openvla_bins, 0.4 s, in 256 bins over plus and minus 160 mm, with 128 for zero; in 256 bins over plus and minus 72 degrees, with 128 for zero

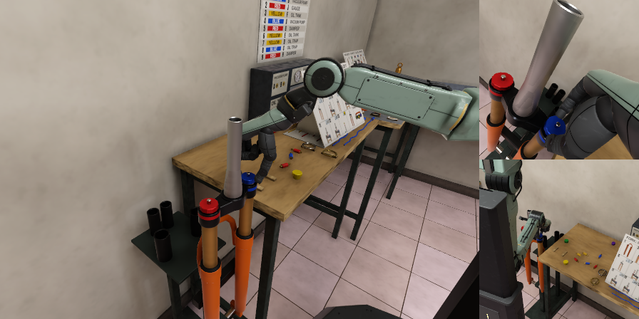R 22 33 600, -9 93 36, -91 -22 36, 16, tips 19 32 148, 20 81 150, 8 52 79, -13 49 72. Base. Camera 622, 3 -88 -48

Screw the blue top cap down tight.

128 129 128 127 162 146 4 127 125 130 127 131 130 128 129 127 128 129 126 128 128 128
